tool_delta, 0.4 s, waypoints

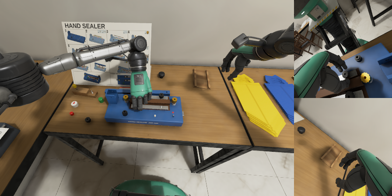R 311 323 374, 0 100 0, 5 0 100, 31, tips 15 24 124, 23 69 125, 6 70 125, -10 40 66, -21 39 60. L -43 421 305, 0 100 0, -11 0 99, 26, tips 15 -27 124, 24 -67 125, 6 -67 125, -10 -40 66, -21 -39 60. Base. Head 4 43. Camera 496, -1 79 62, 100 1 0

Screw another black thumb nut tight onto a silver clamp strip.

R500500500500500500501t500499500i500501500m500500500r500500499l500500500 L501499500500500454501t500500500i500500500m500501500r500500500l500500500 B500500500
